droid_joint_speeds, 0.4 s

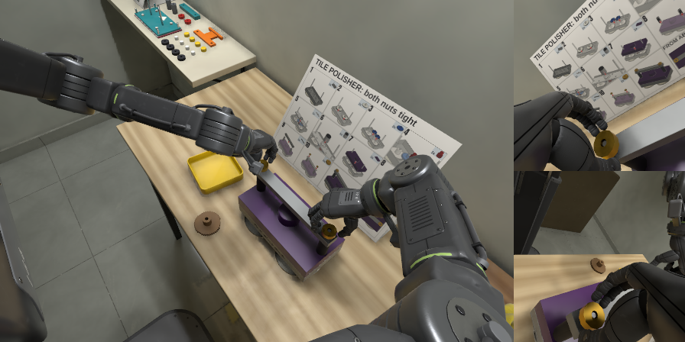R joints 62 22 -86 53 112 -75 -103, 502 -98 174, -4 0 -100, -56 83 2, 34, tips 12 15 105, 20 62 105, 5 62 106, -8 34 55, -18 33 50. L joints 32 31 -65 102 3 -78 78, 498 114 173, 4 0 -100, -97 -23 -4, 34, tips 13 -16 104, 20 -62 105, 6 -63 105, -8 -34 55, -18 -33 50. Torso joints 940. Base. Camera 213 -239 724, 38 49 -79, 80 -60 0

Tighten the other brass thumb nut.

[-0.03, 0.14, 0.01, 0.26, -0.07, 0.26, 0.27, 0.96, 0.007, 0.056, -0.020, -0.003, -0.027, -0.007, 0.000, -0.025, -0.012, 0.000, 0.000, -0.002, 0.000, 0.000, -0.003, 0.06, 0.05, -0.02, -0.03, 0.18, 0.17, -0.25, 0.73, 0.000, -0.007, -0.002, 0.000, 0.002, 0.000, -0.003, 0.004, -0.002, 0.000, 0.000, 0.000, 0.000, 0.000, 0.000, 0.000, 0.000, 0.000, 0.000]
